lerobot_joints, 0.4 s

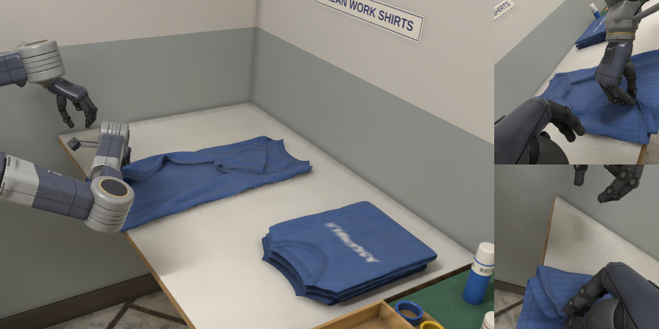R joints 16 70 -85 79 75 -48 -9, 507 98 840, 4 9 -100, 36 93 10, 0, tips 14 38 125, 23 50 126, 6 51 125, -10 41 57, -22 41 52. L joints -23 105 102 107 -59 -102 -122, 476 259 948, 16 -13 -98, -76 62 -21, 38, tips 15 -20 124, 24 -73 126, 6 -73 125, -10 -40 66, -21 -39 60. Torso joints 509. Base. Camera -3 -1306 1692, 50 72 -47, 84 -54 7
{"right_j1.pos": 15.6, "right_j2.pos": 69.9, "right_j3.pos": -85.1, "right_j4.pos": 78.9, "right_j5.pos": 74.9, "right_j6.pos": -48.4, "right_j7.pos": -8.8, "right_grip.pos": 0, "right_thumb_x.pos": 14.3, "right_thumb_y.pos": 37.8, "right_thumb_z.pos": 125.1, "right_index_x.pos": 23.3, "right_index_y.pos": 49.7, "right_index_z.pos": 125.5, "right_middle_x.pos": 5.9, "right_middle_y.pos": 51.3, "right_middle_z.pos": 125.5, "right_ring_x.pos": -9.6, "right_ring_y.pos": 41.2, "right_ring_z.pos": 57.3, "right_little_x.pos": -21.6, "right_little_y.pos": 41.0, "right_little_z.pos": 52.1, "left_j1.pos": -22.9, "left_j2.pos": 104.6, "left_j3.pos": 101.6, "left_j4.pos": 107.2, "left_j5.pos": -59.2, "left_j6.pos": -101.7, "left_j7.pos": -122.2, "left_grip.pos": 39, "left_thumb_x.pos": 14.5, "left_thumb_y.pos": -20.5, "left_thumb_z.pos": 124.4, "left_index_x.pos": 24.1, "left_index_y.pos": -72.8, "left_index_z.pos": 125.6, "left_middle_x.pos": 6.3, "left_middle_y.pos": -73.2, "left_middle_z.pos": 125.0, "left_ring_x.pos": -9.7, "left_ring_y.pos": -40.0, "left_ring_z.pos": 65.7, "left_little_x.pos": -21.3, "left_little_y.pos": -39.3, "left_little_z.pos": 59.9, "t1.pos": 509.5, "forward.pos": 0.0, "left.pos": 0.0, "turn_left.pos": 0.0}

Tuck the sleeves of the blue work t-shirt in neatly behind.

{"right_j1.pos": 20.5, "right_j2.pos": 67.7, "right_j3.pos": -84.3, "right_j4.pos": 83.1, "right_j5.pos": 77.2, "right_j6.pos": -47.2, "right_j7.pos": -14.0, "right_grip.pos": 0, "right_thumb_x.pos": 20.6, "right_thumb_y.pos": 79.3, "right_thumb_z.pos": 102.2, "right_index_x.pos": 17.7, "right_index_y.pos": 29.3, "right_index_z.pos": 115.6, "right_middle_x.pos": 4.5, "right_middle_y.pos": 32.8, "right_middle_z.pos": 113.7, "right_ring_x.pos": -10.6, "right_ring_y.pos": 42.0, "right_ring_z.pos": 56.7, "right_little_x.pos": -21.3, "right_little_y.pos": 41.3, "right_little_z.pos": 51.3, "left_j1.pos": -22.9, "left_j2.pos": 104.6, "left_j3.pos": 101.6, "left_j4.pos": 107.2, "left_j5.pos": -59.2, "left_j6.pos": -101.7, "left_j7.pos": -122.2, "left_grip.pos": 39, "left_thumb_x.pos": 14.7, "left_thumb_y.pos": -20.3, "left_thumb_z.pos": 124.3, "left_index_x.pos": 24.1, "left_index_y.pos": -72.9, "left_index_z.pos": 125.6, "left_middle_x.pos": 6.2, "left_middle_y.pos": -73.1, "left_middle_z.pos": 125.8, "left_ring_x.pos": -9.7, "left_ring_y.pos": -40.0, "left_ring_z.pos": 65.7, "left_little_x.pos": -21.1, "left_little_y.pos": -39.3, "left_little_z.pos": 60.0, "t1.pos": 509.5, "forward.pos": 0.2, "left.pos": 0.0, "turn_left.pos": 0.0}
